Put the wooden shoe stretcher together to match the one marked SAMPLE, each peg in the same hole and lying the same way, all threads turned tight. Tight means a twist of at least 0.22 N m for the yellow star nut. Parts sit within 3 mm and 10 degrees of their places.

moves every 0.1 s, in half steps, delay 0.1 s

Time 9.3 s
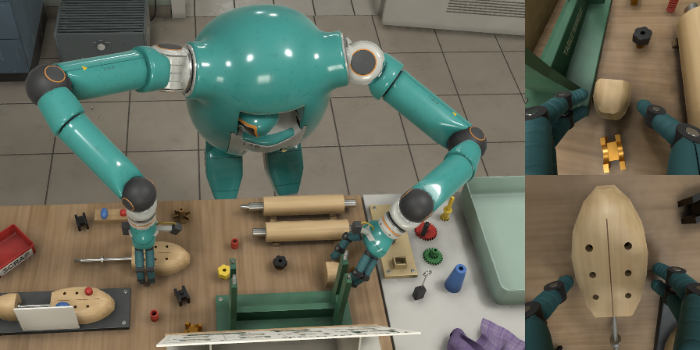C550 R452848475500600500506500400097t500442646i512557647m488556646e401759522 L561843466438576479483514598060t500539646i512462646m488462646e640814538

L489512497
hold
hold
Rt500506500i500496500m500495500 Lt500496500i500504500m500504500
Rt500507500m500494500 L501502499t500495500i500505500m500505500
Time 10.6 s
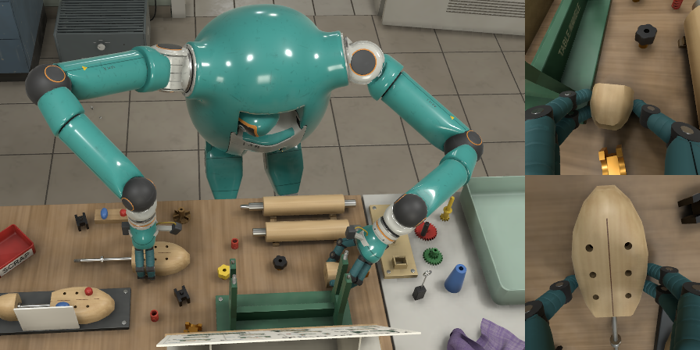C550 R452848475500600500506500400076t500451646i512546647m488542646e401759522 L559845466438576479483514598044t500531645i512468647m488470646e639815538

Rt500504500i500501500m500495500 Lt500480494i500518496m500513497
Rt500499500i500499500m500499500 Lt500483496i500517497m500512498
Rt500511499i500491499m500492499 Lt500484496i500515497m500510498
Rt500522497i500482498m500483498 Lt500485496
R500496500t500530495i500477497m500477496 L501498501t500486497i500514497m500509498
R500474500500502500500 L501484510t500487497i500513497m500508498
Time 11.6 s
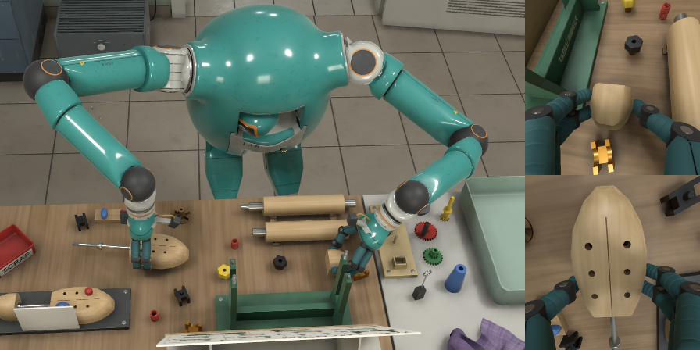C550 R451837476499600500484500401069t500455645i512543647m488539646e399758526 L559836472438576478483514598044t500531645i512468647m488471646e643809540

R493470510501568504500 L476460527500504497500
R491478511503568503500 L472466520500504497500
R490482512503568503500 L467468517500506497500m500507499
R487484515503568503500 L454470512502508496500t500489498i500511498
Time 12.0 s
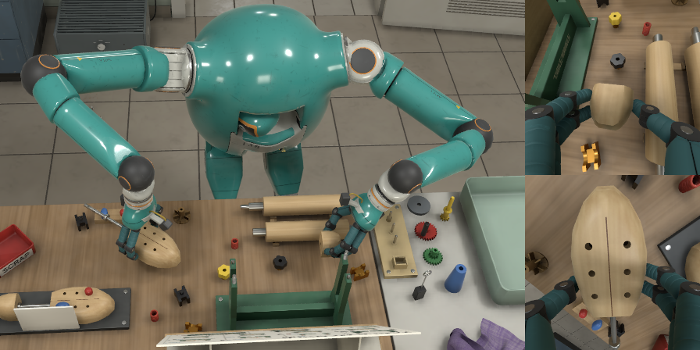C550 R449832478496600503438500422069t500455645i512543647m488539646e398757528 L553828477439577480486514598044t500531645i512468647m488471646e642805537

R487486515503568503500 L439474507502508493500
R487488515504568502500 L433476504500508492500
R485488516504568502500 L435474503499510493500
R485488516504568502500 L436474502500510494500t500489498m500505499
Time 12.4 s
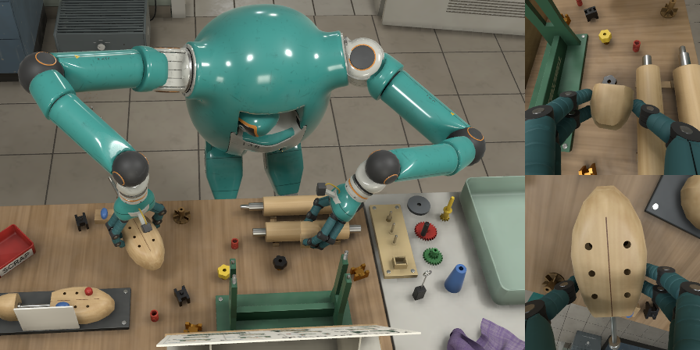C550 R446830482497600507407500462068t500455645i512543647m488539646e396758530 L540822479443580484494515599045t500531646i512468647m488471646e633802526

R485488516504568502500 L435474503502508493500t500490498i500510498
R484488515503568500500 L435474503502508493500
R484488518504568499500 L435474503500510494500t500491498
R485490519504568499500 L436474504499510493500i500509498m500504499
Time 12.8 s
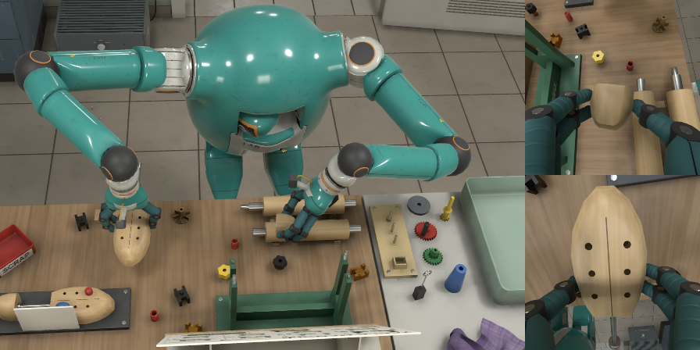C550 R443827485502599511401500513068t500455645i512543647m488539646e392761535 L526817480446583489501514599045t500531646i512468647m488471646e620798515

R484490518504568499500 L436474504499510493500
R484490518504568499500 L436474504500508494500
R484490518504568499500e477526532 L435474503500508494500
R484492518503568497500 L435474503502510493500
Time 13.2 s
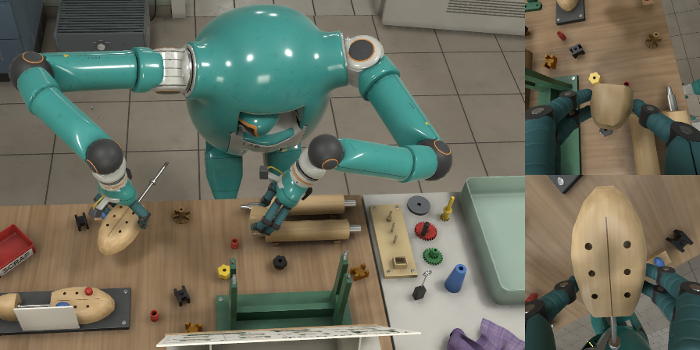C550 R439825489509599512420500560068t500455645i512543647m488539646e387767541 L512812481450586493509513599045t500531646i512468647m488470646e606792507

R484492518503568497500 L435474503500510494500
R484490518502568496500 L435474503500510494500
R484490518502568496500 L435474503502510496500
R485490519502568496500 L435476506502508496500
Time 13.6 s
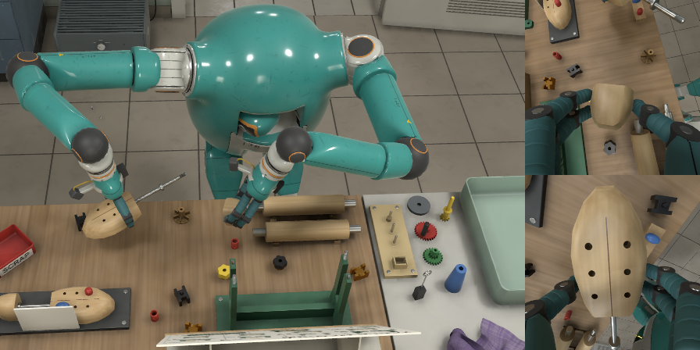C550 R436824493516598507460500592068t500455645i512543647m488539646e382775549 L497806481454589498517512598045t500531646i512468647m488470646e591785502

R485490519502568496500 L437478506500508494500
R484492521502568496500e485528546 L443484506499506496500
R484492521500566497500 L449492506500504497500
R488492516500556497500 L454498509
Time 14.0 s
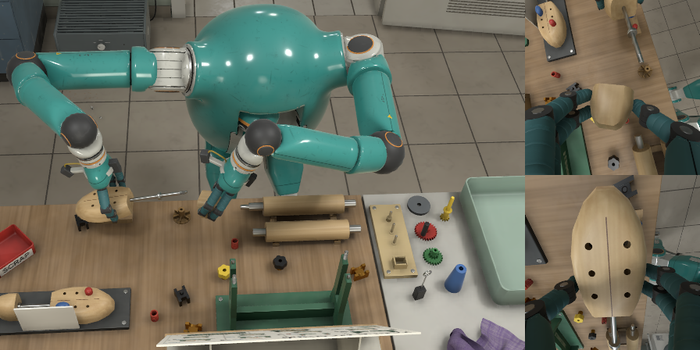C550 R433822497521598498510500599068t500455645i512543647m488539646e379782558 L485803483457590500522510597045t500531646i512468647m488470646e577780502

R491494511500540497500 L460500510500502500500
R494496505501522499500 L474500505
hold
hold
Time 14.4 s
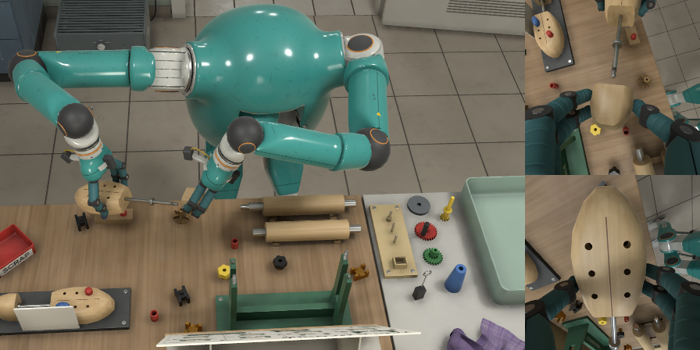C550 R431821498521597494529500596068t500455645i512543647m488539646e378784562 L479803484457590500523510597045t500531646i512468647m488470646e571779502

hold
hold
L492508500
L480514499503500500500
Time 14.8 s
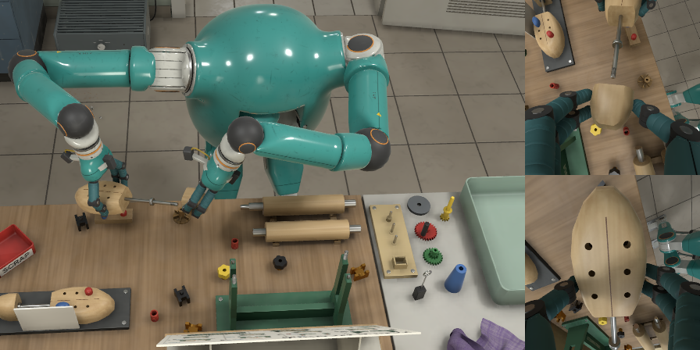C550 R431821498521598494529499596068t500455645i512543647m488539646e378784562 L478804484457590500523510597045t500531646i512468647m488470646e571779502

L476516500
L480512502500498500500
L486508502
L491504502
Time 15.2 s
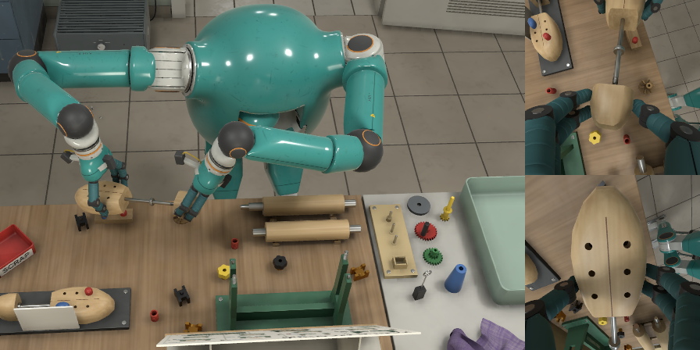C550 R431821498521598494529499596068t500455645i512543647m488539646e378784562 L474807484457590501522509597045t500531646i512468647m488470646e567780502

L490502504
L487502504
hold
hold
